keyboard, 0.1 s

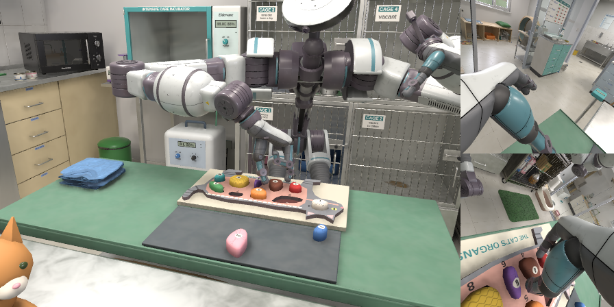R 134 419 991, 8 95 -31, 97 0 26, 30, tips 22 22 153, 22 90 155, 9 55 81. L 498 162 892, -49 66 -57, -73 5 69, 119, tips 21 13 152, 30 -130 154, 6 -130 154. Camera 473, 0 33 94, 100 0 0

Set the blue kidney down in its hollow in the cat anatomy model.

R> r4 z2 thumb 0 2 1 middle 0 0 2
